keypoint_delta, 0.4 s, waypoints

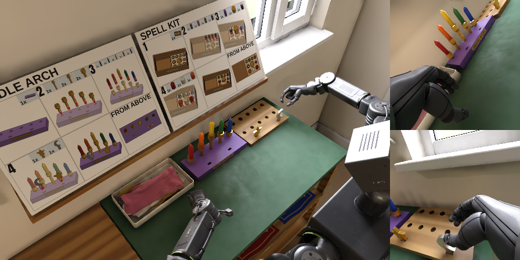R 417 970 1116, -60 65 -47, -62 0 79, 22, tips 13 22 104, 20 57 105, 5 57 105, -9 34 55, -18 32 50. L 20 1022 608, -4 99 16, 23 17 -96, 38, tips 13 -14 105, 18 -64 105, 3 -64 105, -10 -65 102, -23 -67 92. Base. Camera 1091, 0 72 70, 100 0 0

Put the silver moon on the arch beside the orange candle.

R508523511508498492500498496t500499501i500499500m500500500r500500500l500501500 L499500499502500497500499505t500500500i500501500m500501500r500501500l500500500 B500500500
